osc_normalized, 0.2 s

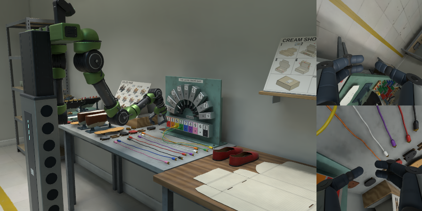R 639 -97 88, -6 36 -93, -83 51 25, 23, tips 0 -21 130, 12 20 131, -12 20 131. L 142 703 141, -13 45 -88, -45 76 46, 23, tips 0 20 130, 12 -19 130, -12 -19 130. Base. Camera -634 -1623 564, 64 75 -17, 76 -65 -1

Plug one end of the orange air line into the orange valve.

[-0.039, 0.172, -0.046, -0.011, -0.038, 0.221, 0.64, 0.000, 0.000, 0.000, 0.000, 0.000, 0.000, 0.000, 0.000, 0.000, 0.000, 0.000, 0.000, 0.000, 0.000, 0.000, 0.64, 0.000, 0.000, 0.000, 0.000, 0.000, 0.000, 0.000, 0.000, 0.000, 0.000, 0.000, 0.000]
